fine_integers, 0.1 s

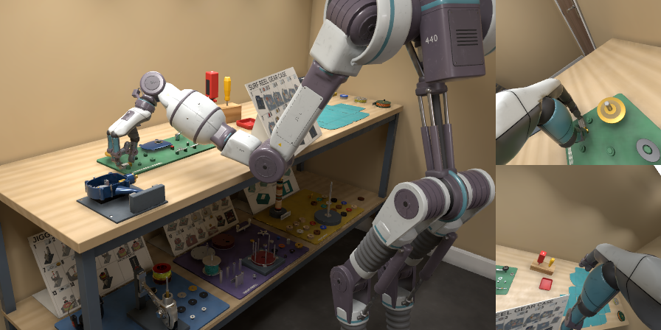R 597 68 567, 0 0 -100, 100 0 0, 119, tips 21 -14 152, 30 130 154, 6 130 155. L 500 719 38, 0 0 -100, 41 -91 0, 13, tips 21 -34 153, 23 -82 155, 9 -54 93. Base. Camera -923 989 584, 83 -42 -37, -44 -90 3
59712,6751,56675,22226,22188,26,11900,2132,-1359,15191,2994,12958,15361,575,13025,15452,50018,71866,3797,-30700,-6525,-17,1341,2089,-3420,15316,2306,-8191,15476,864,-5410,9329,0,0,0

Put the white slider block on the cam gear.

59718,6757,56669,22226,22189,26,11900,2124,-1353,15192,2996,12954,15362,572,13022,15453,50018,71865,3596,-30704,-6525,-12,1363,2107,-3462,15318,2270,-8165,15475,862,-5399,9328,-4,-3,-3
